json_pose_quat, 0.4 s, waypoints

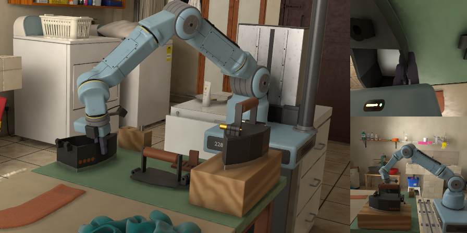R 561 -262 50, -25 0 -97, 0 100 0, 5. Base. Camera 1660 542 467, -87 -45 -22, -47 88 6
{"arm": {"position": [0.561, -0.262, 0.050], "rotation": [0.128, -0.002, -0.992, 0.000], "gripper": 0.005}, "base": [0.000, 0.000, 0.000]}

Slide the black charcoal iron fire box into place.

{"arm": {"position": [0.562, -0.261, 0.050], "rotation": [0.128, -0.003, -0.992, -0.001], "gripper": 0.023}}
